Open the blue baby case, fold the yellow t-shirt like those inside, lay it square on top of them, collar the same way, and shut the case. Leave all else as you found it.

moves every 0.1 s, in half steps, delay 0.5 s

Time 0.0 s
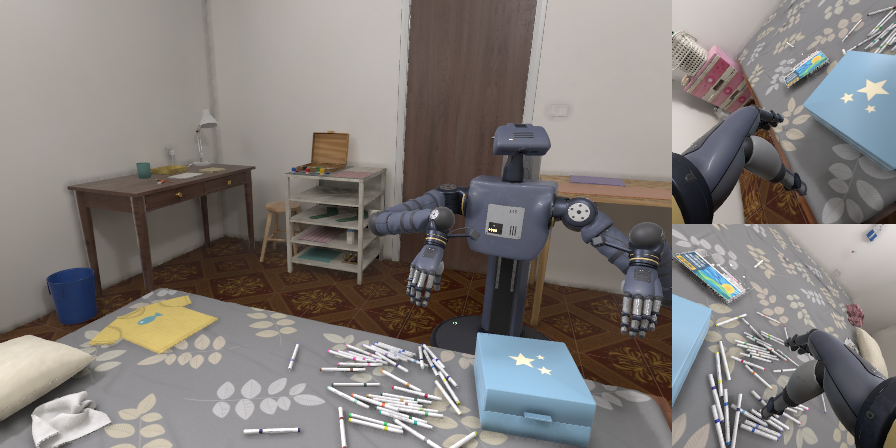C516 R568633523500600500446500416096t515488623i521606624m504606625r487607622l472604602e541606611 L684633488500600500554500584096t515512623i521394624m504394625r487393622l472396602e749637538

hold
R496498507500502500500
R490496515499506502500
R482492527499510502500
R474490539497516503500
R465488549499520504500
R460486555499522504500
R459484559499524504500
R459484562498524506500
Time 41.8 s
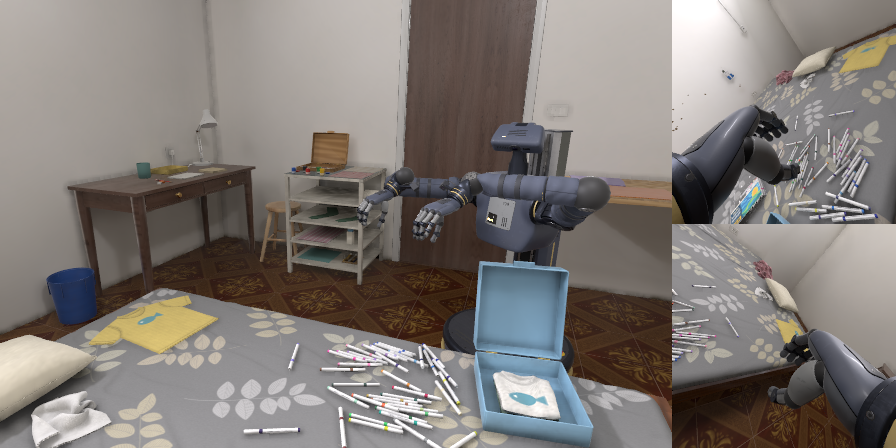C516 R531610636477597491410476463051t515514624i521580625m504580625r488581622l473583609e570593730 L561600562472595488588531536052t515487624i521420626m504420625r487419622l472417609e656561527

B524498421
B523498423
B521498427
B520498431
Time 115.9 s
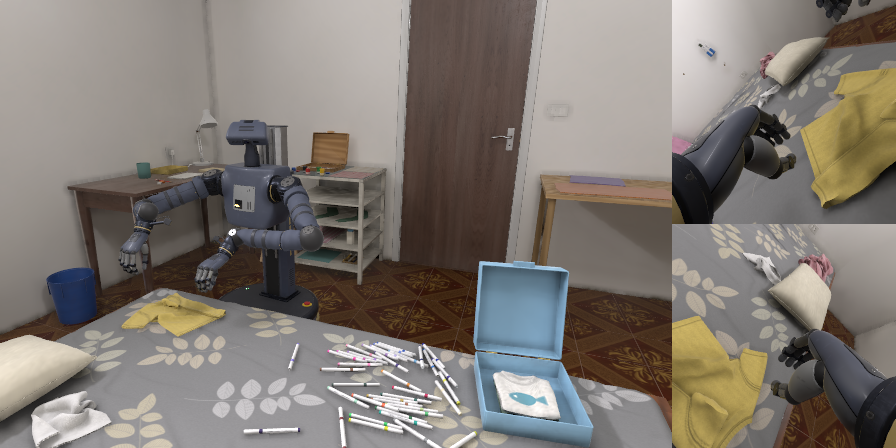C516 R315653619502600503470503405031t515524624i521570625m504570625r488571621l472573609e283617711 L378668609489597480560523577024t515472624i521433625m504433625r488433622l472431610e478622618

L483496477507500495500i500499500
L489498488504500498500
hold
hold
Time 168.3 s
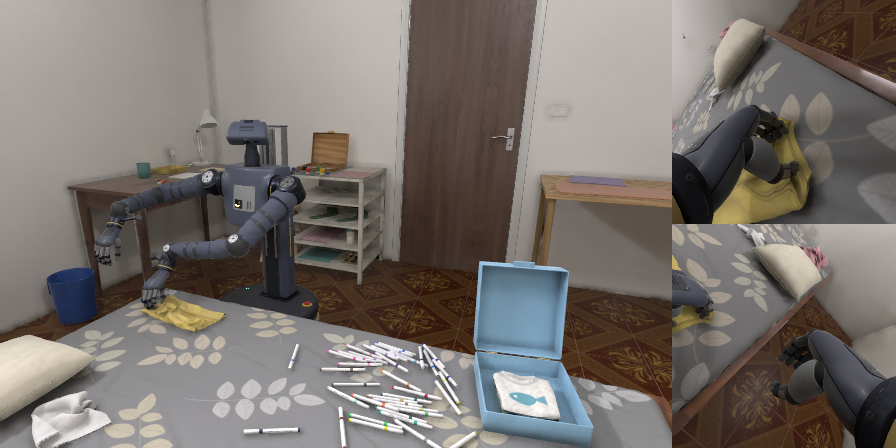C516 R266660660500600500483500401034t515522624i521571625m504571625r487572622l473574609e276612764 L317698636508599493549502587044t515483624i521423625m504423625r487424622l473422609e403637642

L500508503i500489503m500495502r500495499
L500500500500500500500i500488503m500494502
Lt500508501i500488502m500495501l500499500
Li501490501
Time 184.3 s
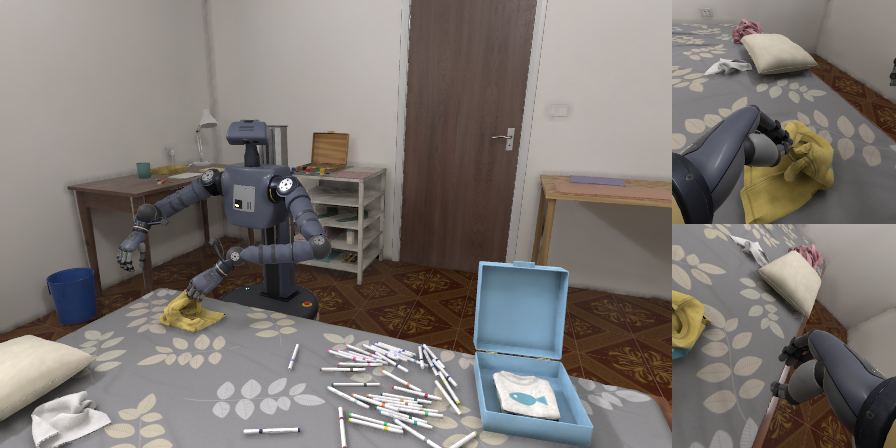C516 R302658637500600500466500406034t515522624i521571625m504571625r487572622l473574609e281630733 L366674610443576532549500587000t515451621i521445626m504445625r488451622l472449609e485634627

R519502490500504500500 L522512490503500508500
R519502490 L522512490505500510500
R516502490500502500500 L522512490506500508500
R516502490 L522512490505500507500
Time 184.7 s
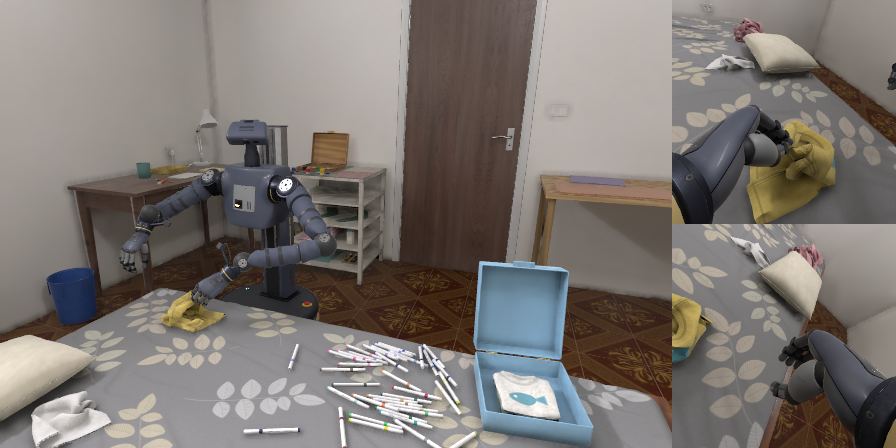C516 R307658635500600500464500407034t515522624i521571625m504571625r487572622l473574609e283632729 L371676607438570535549500587000t515451621i521445626m504445625r488451622l472449609e491631629

R518502489500502500500 L521514492505500507500
R518502489e506500481 L521514492503500508500e506472490
R519502490500502500500 L519514493503500508500e500460479
R516504490500504500500 L521516492505500507500e491450474
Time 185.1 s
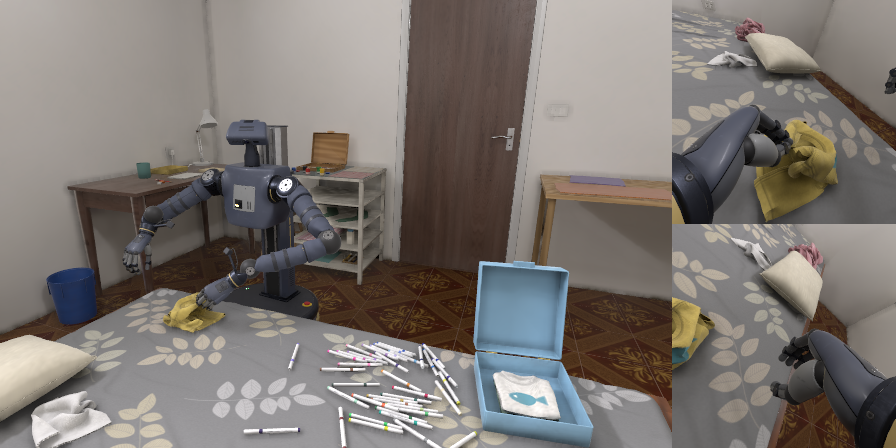C516 R311659632500600500462500407034t515522624i521571625m504571625r487572622l473574609e285633725 L376678605434565537549500587000t515451621i521445626m504445625r488451622l472449609e495629630

R516504490 L519516490505500507500e488448471
R516502490500502500500 L522516490505500507500e483452471
R515502492 L521516492503500505500e484464478
R515500492500502500500 L517514493502500504500e489482488
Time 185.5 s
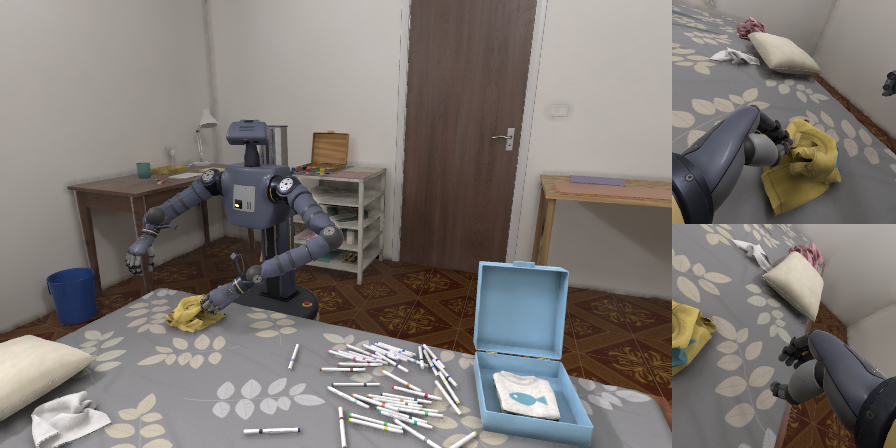C516 R314659630500600500461500408034t515522624i521571625m504571625r487572622l473574609e286634721 L380681603430560539549500587000t515451621i521445626m504445625r488451622l472449609e496623627

R511500494 L511512496503500503500e492492493
R508502497 L508508499503500503500e495494496
L506504500e498498499
hold
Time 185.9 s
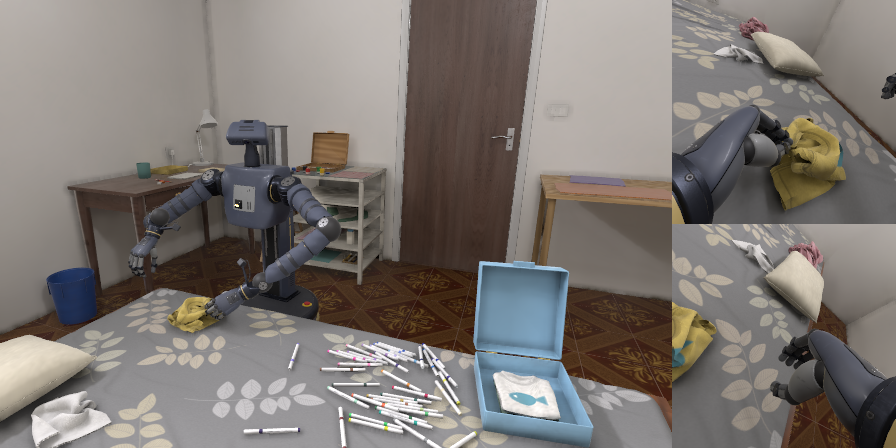C516 R318660628500600500460500409034t515522624i521571625m504571625r487572622l473574609e288635718 L385685601427555541549500587000t515451621i521445626m504445626r488451622l472449609e493613622

hold
hold
hold
L502500501
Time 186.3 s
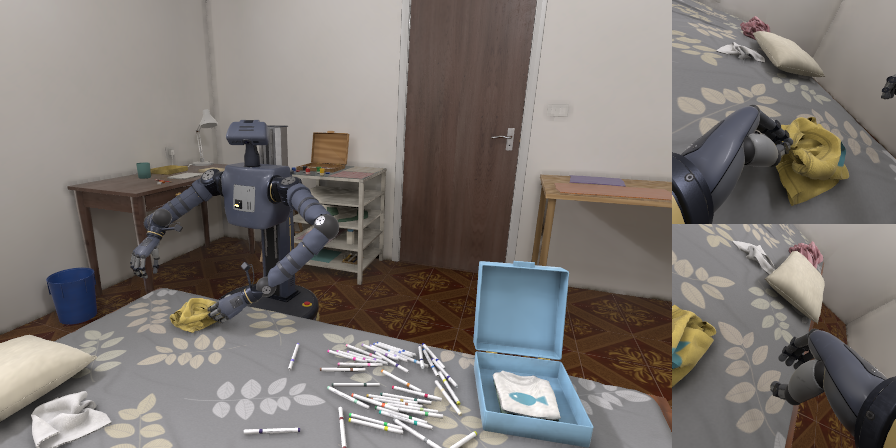C516 R320660627500600500459500409034t515522624i521571625m504571625r487572622l473574609e290635716 L386686601426553542549500587000t515451621i521445626m504445626r488451622l472449609e492612621

L502502504
L503504505498500499500
L505504507
L506506508498500499500
L505506510498500499500
L505506510498500499500
L506508511498500499500
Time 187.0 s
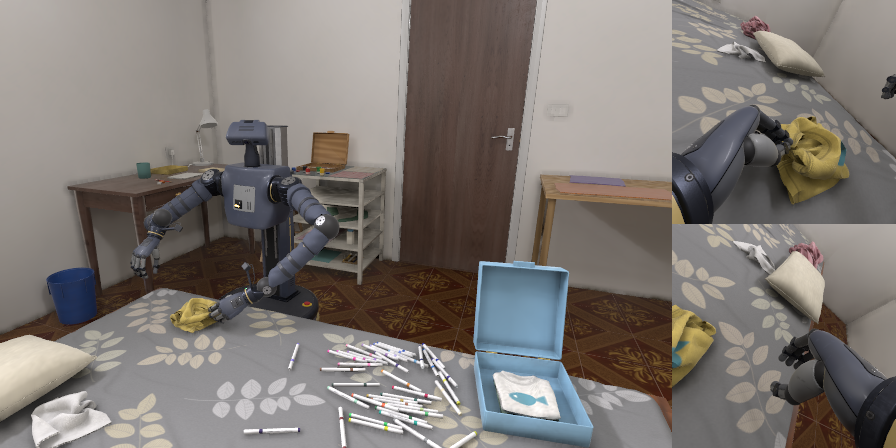C516 R320660627500600500459500409034t515522624i521571625m504571625r487572622l473574609e289636716 L387687601426553541549500587000t515451621i521445626m504445626r488451622l472449609e492612621

L506506508498500499500
L505504507
L503504505500500497500
L505502504
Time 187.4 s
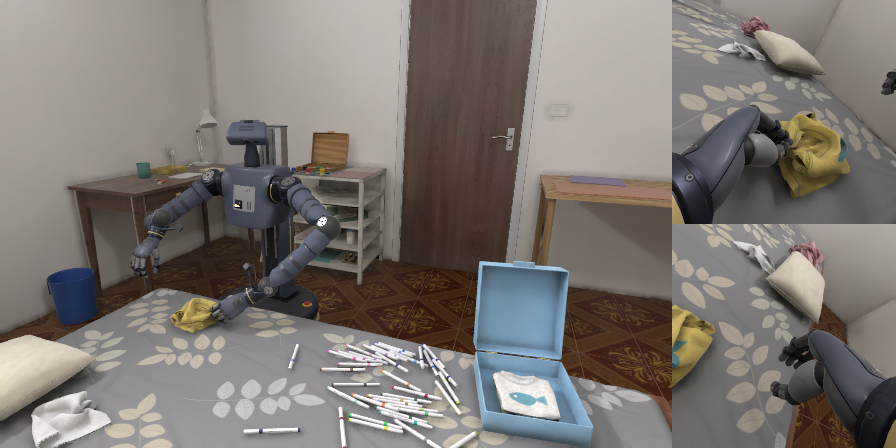C516 R320660627500600500459500409034t515522624i521571625m504571625r487572622l473574609e290636716 L388688603427554541549500587000t515451621i521445626m504445626r488451622l472449609e494614623

Lt502494497i499508496m501503498r500497500l500498500
L500500500t501506501i500501498m500499499r500492500l499494500
Lt500514503i500496500m500496500r500489500l500493500
Lt500516504i500496500m500496500l501493500
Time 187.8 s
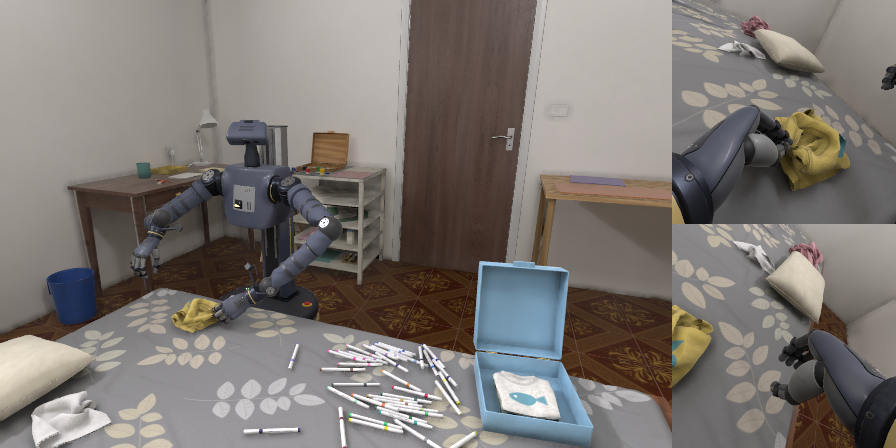C516 R320660627500600500459500409034t515522624i521571625m504571625r487572622l473574609e289636716 L389689605427555540549500587000t515451621i521445626m504445626r488451622l472449609e495615624

Lt500513503m500497500l500495500
Lt500505501l500496500
Lt500501500l500498500
Lt500502500i500497500m500497500r500497500l501496500
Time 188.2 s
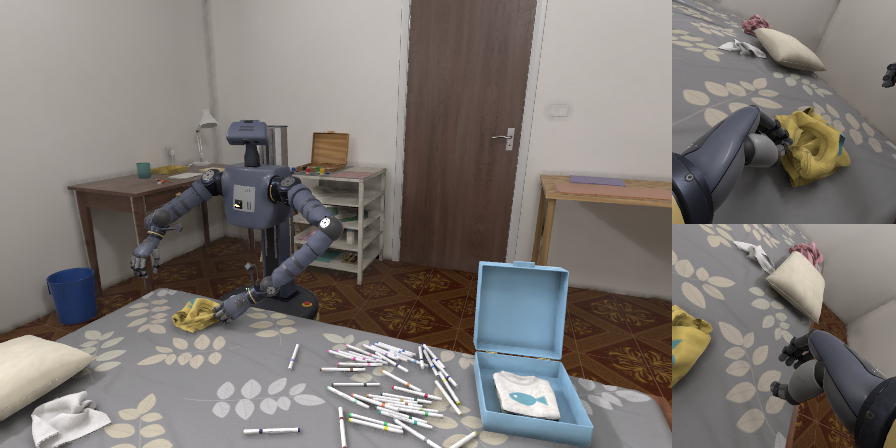C516 R320660627500600500459500409034t515522624i521571625m504571625r487572622l473574609e290636716 L389689605428556540549500587000t515452621i521444625m504444625r488446622l472445609e496615624

Lt500504500i500495500m500495500r500495500l500495500
hold
hold
Lr500499500
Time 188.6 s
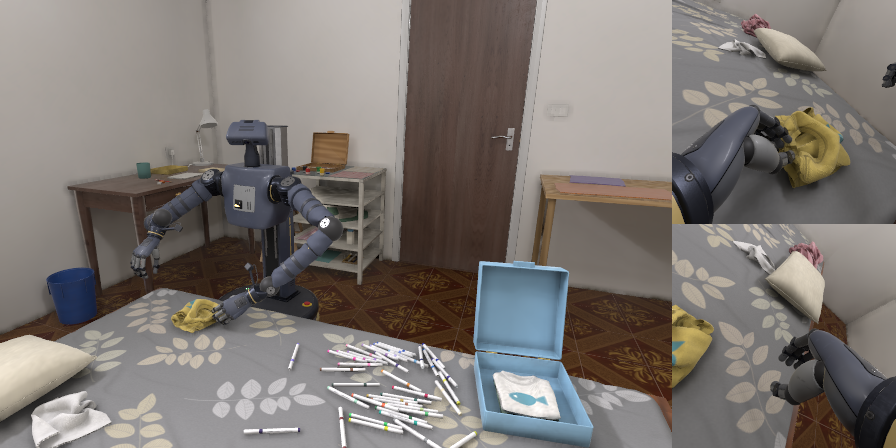C516 R320660627500600500459500409034t515522624i521571625m504571625r487572622l473574609e290636716 L389689605428556540549500587011t515467625i521440625m504440625r488440622l472438609e496615624

hold
Lt500503500i500497500m500497500r500497500l501497500
Lt500506500i500495500m500495500r500495500l501495500
Lm500495500r500495500l500495500
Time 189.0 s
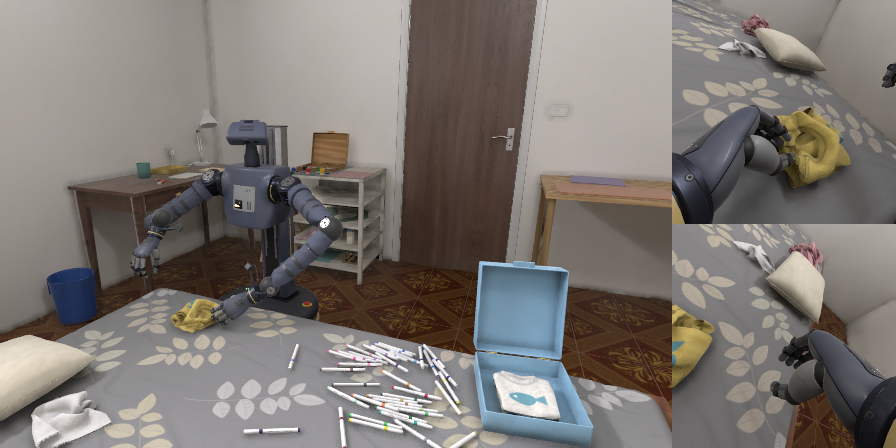C516 R320660627500600500459500409034t515522624i521571625m504571625r487572622l473574609e290636716 L389689605428556540549500587020t515470625i521436625m504436625r488435622l472433609e496615624

Ll500497500
hold
hold
Lt500503500i500497500m500497500r500497500l500497500
Lt500504500i500496500m500496500r500496500l500496500
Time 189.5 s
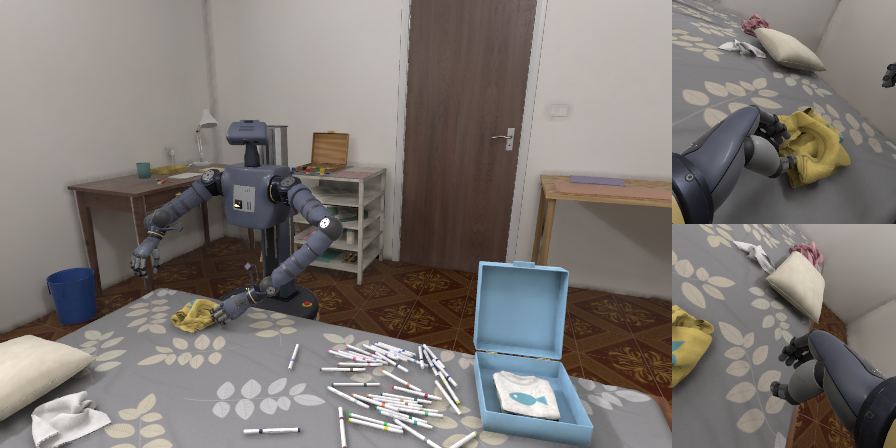C516 R320660627500600500459500409034t515522624i521571625m504571625r487572622l473574609e290636716 L389689605428556540549500587029t515475625i521431625m504431625r488431622l473429609e496615624

Li500496500
hold
hold
hold
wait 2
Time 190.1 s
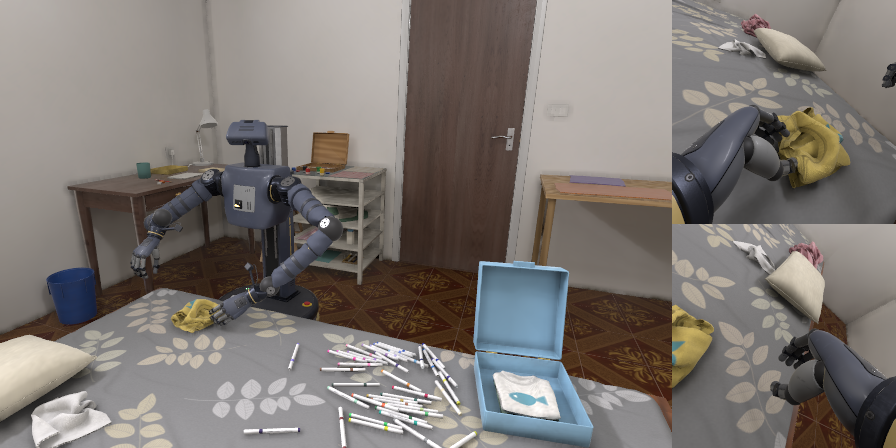C516 R320660627500600500459500409034t515522624i521571625m504571625r487572622l473574609e290636716 L389689605428556540549500587038t514479625i521427626m504426625r488426622l473424609e496615624

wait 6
R500500500500498500500 L506498500
R503500500500494500500 L511496496
R506502500500488500500 L517490493
R507502501500484500500 L519486490
R508504499500480500500 L521484489
R508504499500478500500 L518480489498502499500t501502500i500499500m500499500r500499500l500498500
R510504501500478500500 L512472489494502492500
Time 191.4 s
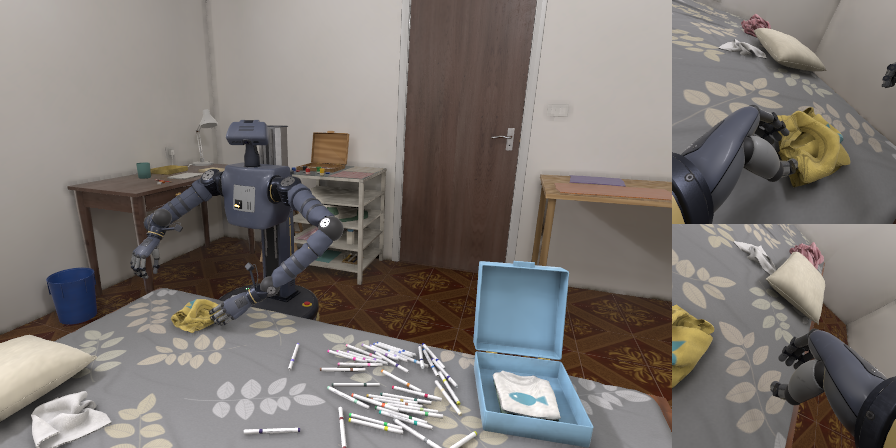C516 R320660627500600500460500408034t515522624i521571625m504571625r487572622l473574609e289636716 L390689605428556540549500587039t514480625i521426626m504426625r488425622l473424609e496614624

R510504501500478500500 L508466488492500485500t500503500i500498500m500498500r500498500l500498500
R511504499500478500500 L502464486490500481500r500498500
R510504498500478500500 L496464483490500481500t500502500i500498500m500497500r500497500l500498500
R508504499500478500500 L493466483489500482500r500498500
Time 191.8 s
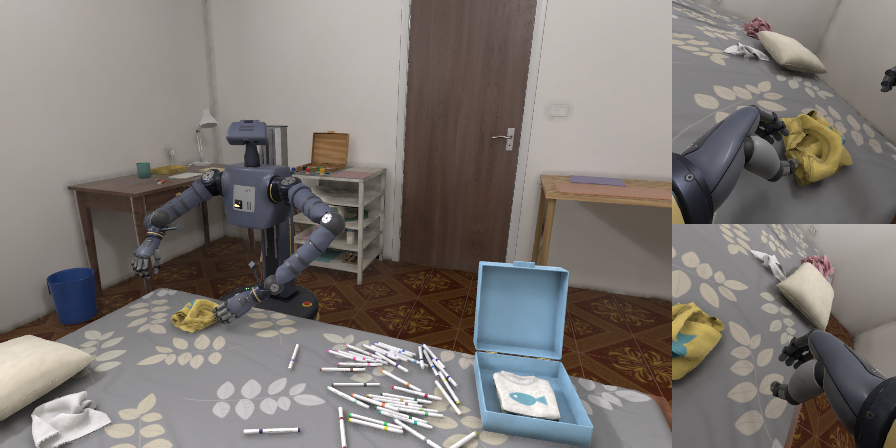C516 R322661627500600500472500404034t515522624i521571625m504571625r487572622l473574609e289635717 L394686602428556540549500587039t514480625i521426626m504426625r488425622l473424609e498610624

R508504499500478500500 L490470484489500482500t500503500i500497500m500497500r500497500l500497500
R510504501498476499500 L488478487489502482500
R510504501498476499500 L482482487488504484500t500503500i500497500m500497500r500497500l500497500
R510504501500478500500 L479484487488504484500t500502500i500497500
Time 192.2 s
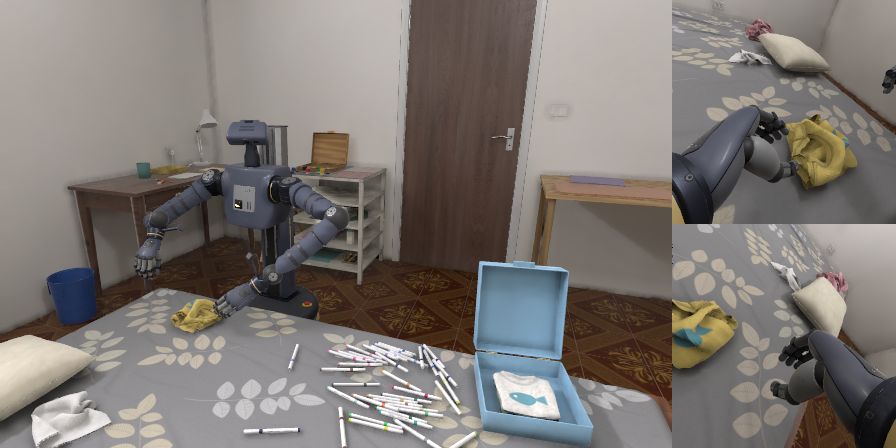C516 R324662627500600501491501400034t515522624i521571625m504571625r487572622l473574609e288634719 L396679599436568536549500587044t515483625i521424626m504423625r488423622l472421609e502604625

R511504499500478500500 L475484489488504484500t500503500i500497500m500497500r500497500l500497500
R510504498500478500500 L471486491488504484500t500503500i500497500l500497500
R508504499500478500500 L465488491488504484500t500504500i500497500m500497500r500497500l500497500
R511504499500478500500 L461490493488504484500r500497500l500498500
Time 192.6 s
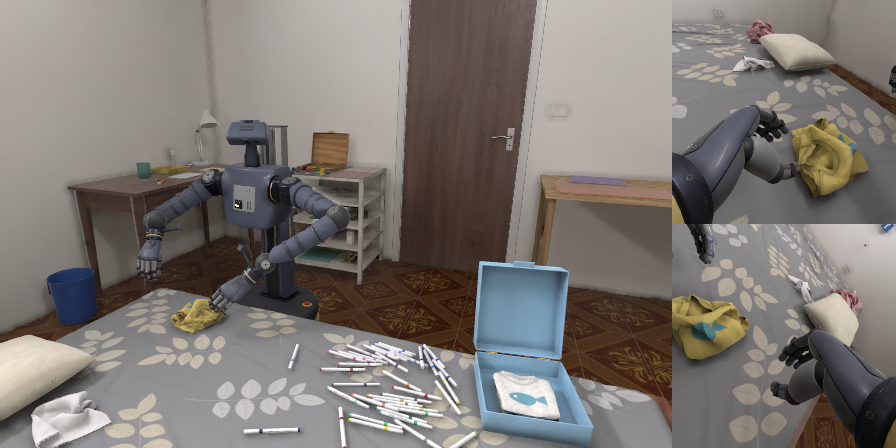C516 R326663627500600500508500400034t515522624i521571625m504571625r487572622l473574609e287634720 L393674595446578531550501586050t515486625i521421626m504420625r487420622l472418609e501604625

R510506501500478500500 L458490493489504485500t500503500i500497500m500497500r500497500l500498500
R508504499500480500500 L460492494489502485500
R508502499500482500500 L464496495491502486500t500502500m500498500r500498500l500498500
R506502500498486499500 L471498496492502491500
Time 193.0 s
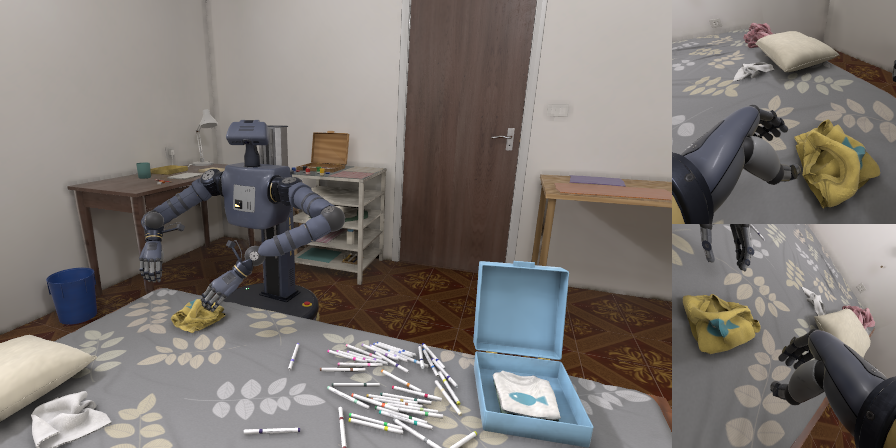C516 R328664627500600500525500403034t515522624i521571625m504571625r487572622l473574609e286633719 L388671593457587525553503585057t515489625i521417626m504417625r487417622l472414609e495604621

R503502500500490500500 L479498497495502493500
hold
L497500500
hold
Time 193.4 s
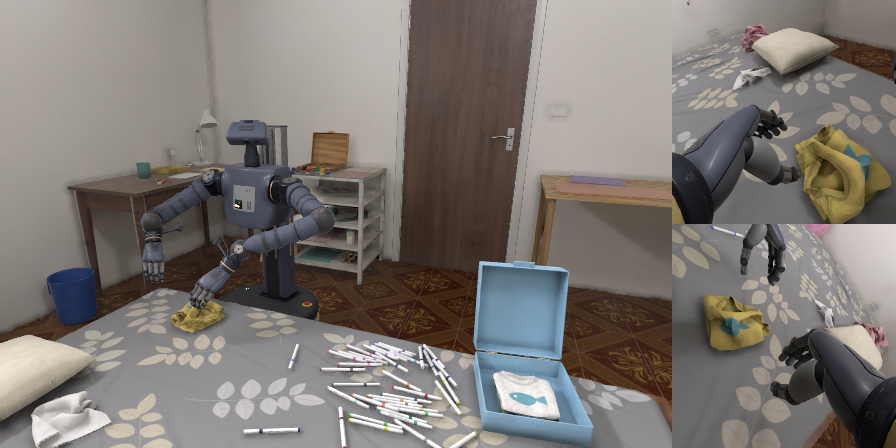C516 R330665627499600500538500407034t515522624i521571625m504571625r487572622l473574609e286633719 L380670592466592519555503583062t515492625i521414626m504414625r487414622l472412609e488605617

hold
L499500502497504500500l501501500
L499502502497510500500r500501500l501502500
L499506502496516502500t501494500i499503500m500502500l500501500
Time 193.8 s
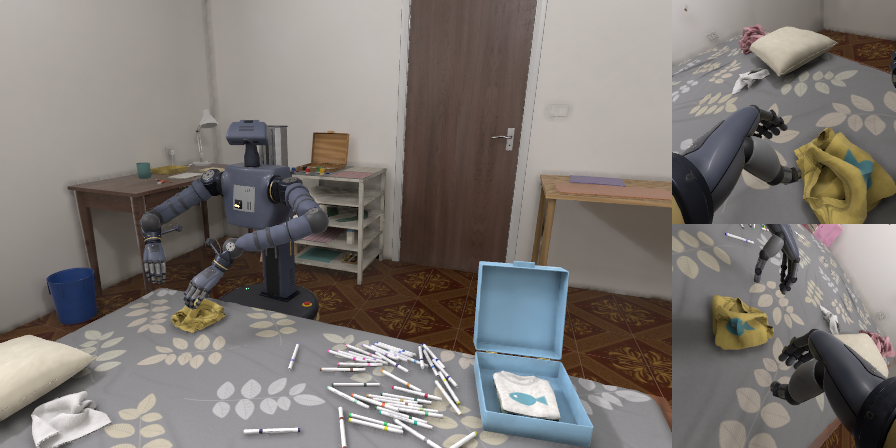C516 R331665627499600500543500410034t515522624i521571625m504571625r487572622l473574609e287632718 L377670591470594517556503583064t515493625i521414626m504414625r487413622l472411609e483605615

L498506499494520500500t500498500i500502500r500503500l500501500
L499508502492526501500t501493500i500504500m501503500r500502500
L497508503492530501500t501483498i500510499m501506499r500503500l500502500
L496510502492530501500t500497500i500502500m500501500
L496508502492530503500t499504500m500501500r500502500l500502500
